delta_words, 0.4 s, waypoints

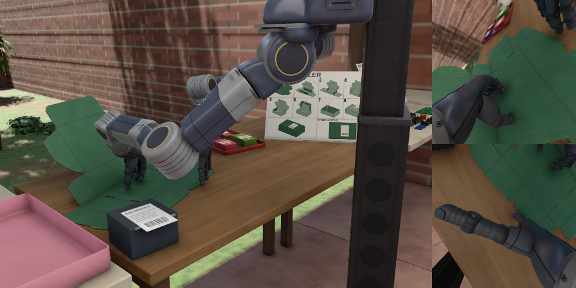R 26 397 1137, 71 68 -19, -65 74 18, 96, tips 123 4 33, 26 140 101, 5 153 101, -17 142 101, -38 122 87. L -261 455 1177, -15 99 7, -32 2 -95, 54, tips 15 -14 124, 21 -82 125, 4 -84 125, -13 -83 121, -28 -85 109. Base. Camera 1255, -1 28 96, 100 3 0

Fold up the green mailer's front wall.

R left 6 down 13 away 3 tipaway 1 tipleft 3t500499500i500501500m500500500r500499500l500500500 L down 17 tipaway 0 open 2t500503500i500499500m500503500r500501500l500500500 B501500500
